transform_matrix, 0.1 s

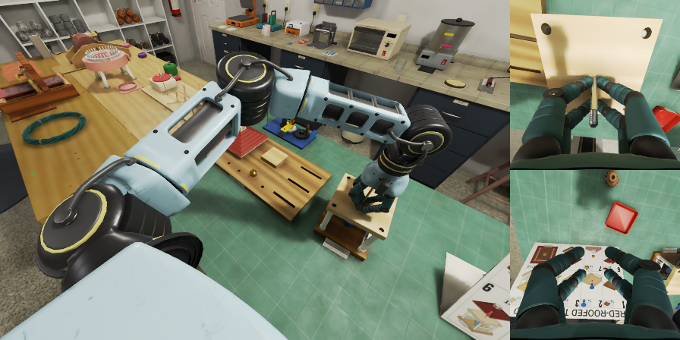R 379 -369 320, 0 0 -100, -17 99 0, 26, tips 19 -22 131, 19 21 131, -19 22 131, -19 -21 131. L 500 38 169, -1 1 -100, 16 -99 -1, 1, tips 18 8 132, 19 -9 132, -19 -6 130, -19 5 130. Base. Camera 112 52 591, 49 46 -74, 68 -73 0
right matrix: -0.986 -0.166 -0.001 0.379 -0.166 0.986 0.004 -0.369 0.000 0.004 -1.000 0.320; gripper: 0.026; thumb: 0.019 -0.022 0.131; index: 0.019 0.021 0.131; middle: -0.019 0.022 0.131; ring: -0.019 -0.021 0.131
left matrix: 0.988 0.156 -0.007 0.500 0.156 -0.988 0.009 0.038 -0.006 -0.010 -1.000 0.169; gripper: 0.001; thumb: 0.018 0.008 0.132; index: 0.019 -0.009 0.132; middle: -0.019 -0.006 0.130; ring: -0.019 0.005 0.130
base: 0.000 0.000 0.000

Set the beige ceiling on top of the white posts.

right matrix: -0.986 -0.166 -0.001 0.379 -0.166 0.986 0.003 -0.369 0.000 0.003 -1.000 0.320; middle: -0.019 0.021 0.131
left matrix: 0.988 0.156 -0.006 0.500 0.156 -0.988 0.009 0.039 -0.005 -0.009 -1.000 0.164; gripper: 0.000; thumb: 0.018 -0.001 0.128; index: 0.019 0.004 0.126; middle: -0.019 0.002 0.126; ring: -0.019 -0.003 0.126
